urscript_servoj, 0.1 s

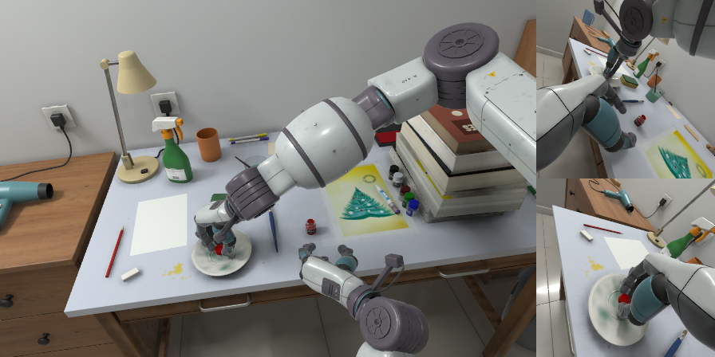R joints -37 139 57 105 -124 52 -99, 826 -153 31, 1 0 -100, 100 0 1, 18, tips 23 42 151, 33 81 154, 9 80 152. L joints 58 4 -63 123 -26 -78 118, 596 -271 64, 44 -79 -43, -87 -49 1, 29, tips 22 -24 153, 22 -92 155, 9 -55 92. Torso joints 284. Camera 327 188 713, 53 -57 -63, -77 -63 -8
servoj([-0.6541, 2.4279, 0.9881, 1.8331, -2.1696, 0.9066, -1.7231]) # right
rq_move(216) # right
set_thumb([0.023, 0.042, 0.151]) # right
set_index([0.033, 0.081, 0.154]) # right
set_middle([0.009, 0.080, 0.152]) # right
servoj([1.0179, 0.0765, -1.0947, 2.1440, -0.4560, -1.3614, 2.0588]) # left
rq_move(192) # left
set_thumb([0.022, -0.024, 0.153]) # left
set_index([0.022, -0.092, 0.155]) # left
set_middle([0.009, -0.055, 0.092]) # left
set_torso([0.284])

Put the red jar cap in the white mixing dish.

servoj([-0.6006, 2.4229, 0.9949, 1.8414, -2.1038, 0.9248, -1.7648]) # right
rq_move(187) # right
set_thumb([0.021, 0.031, 0.153]) # right
set_index([0.034, 0.084, 0.154]) # right
set_middle([0.010, 0.083, 0.154]) # right
servoj([1.0185, 0.0760, -1.0947, 2.1450, -0.4562, -1.3628, 2.0580]) # left
set_middle([0.009, -0.054, 0.092]) # left
